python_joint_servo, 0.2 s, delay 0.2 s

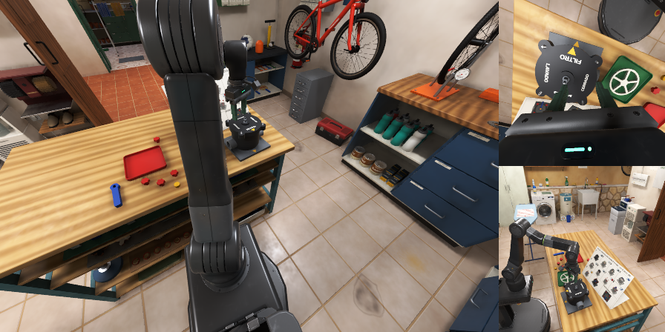R joints 18 29 69 0 82 -53, 529 -223 199, 0 1 -100, -57 82 1, 54. Torso joints 386. Base. Camera -95 -29 586, 62 -24 -74, -36 -93 0
arm.servo_j([0.320, 0.509, 1.209, 0.004, 1.426, -0.921])
arm.gripper.move(0.054)
torso.move(0.386)
base.move(0.000, 0.000, 0.000)

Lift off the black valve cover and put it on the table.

arm.servo_j([0.370, 0.581, 1.106, 0.004, 1.449, -0.998])
